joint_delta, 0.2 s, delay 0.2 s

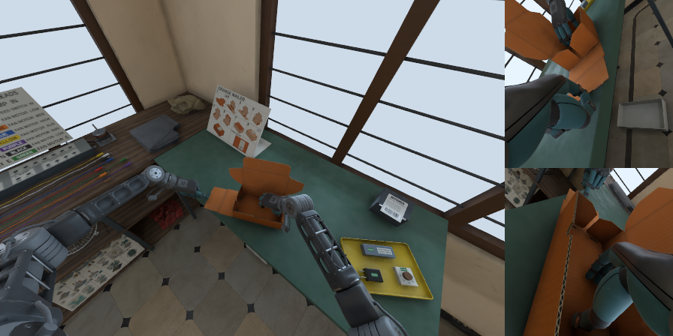R joints 47 2 -58 63 54 -54 -42, 578 121 18, 19 -1 -98, 15 99 2, 59, tips 15 10 124, 21 83 126, 4 83 125, -13 83 121. L joints 4 65 -17 80 111 -53 -94, 493 479 8, 26 1 -97, -39 92 -9, 0, tips 33 -78 94, 28 -107 124, 6 -40 64, -10 -38 59. Torso joints 384. Base. Camera 229 35 725, 58 29 -76, 45 -89 0

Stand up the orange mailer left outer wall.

R494498495488496508496497t499507500i501507499m500500500r500500500 L480473538470564474457500t500500500i502497495m500499500r500500500 T499 B500500500
